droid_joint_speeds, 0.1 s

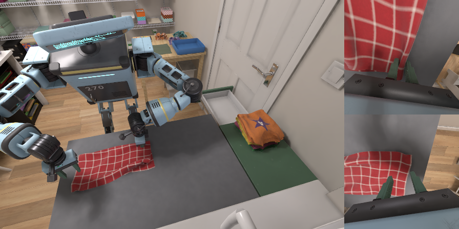R joints 110 35 -87 97 -98 88 43, 526 -157 855, 1 0 -100, 33 -94 0, 47. L joints 110 41 -104 120 79 -77 -10, 390 160 780, -9 0 -100, -100 1 9, 18. Torso joints 384. Base. Camera 917 217 1553, -67 15 -73, 22 98 0

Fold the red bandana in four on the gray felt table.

[0.00, 0.00, 0.00, 0.00, 0.00, 0.00, 0.00, 0.57, 0.00, 0.00, 0.00, 0.00, 0.00, 0.00, 0.00, 0.92, 0.000, 0.000, 0.000, 0.00]
